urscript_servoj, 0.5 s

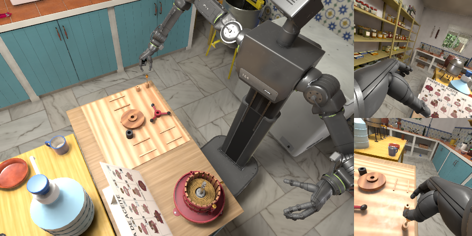R joints 44 108 -105 93 45 22 83, 274 -585 973, 23 39 -89, 86 -52 -1, 17, tips 12 19 105, 13 60 106, 6 36 62, -8 34 56, -18 33 50. L joints -1 53 31 125 71 -61 64, 485 344 1277, 49 -73 -49, -86 -49 -12, 81, tips 13 10 103, 18 -89 104, 3 -89 105, -11 -90 102, -24 -88 86. Torso joints 867. Base. Camera 907 260 1960, -44 -39 -81, -73 68 6
servoj([0.7663, 1.8809, -1.8394, 1.6152, 0.7784, 0.3767, 1.4459]) # right
rq_move(201) # right
set_thumb([0.012, 0.019, 0.105]) # right
set_index([0.013, 0.060, 0.106]) # right
set_middle([0.006, 0.036, 0.062]) # right
set_ring([-0.008, 0.034, 0.056]) # right
set_little([-0.018, 0.033, 0.050]) # right
servoj([-0.0139, 0.9181, 0.5457, 2.1804, 1.2337, -1.0626, 1.1204]) # left
rq_move(0) # left
set_thumb([0.013, 0.010, 0.103]) # left
set_index([0.018, -0.089, 0.104]) # left
set_middle([0.003, -0.089, 0.105]) # left
set_ring([-0.011, -0.090, 0.102]) # left
set_little([-0.024, -0.088, 0.086]) # left
set_torso([0.867])
set_base([0.000, 0.000, 0.0000])

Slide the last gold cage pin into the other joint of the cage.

servoj([0.7431, 1.8571, -1.8836, 1.4949, 0.7984, 0.4655, 1.4750]) # right
set_thumb([0.013, 0.019, 0.105]) # right
set_base([0.000, 0.000, -0.0001])
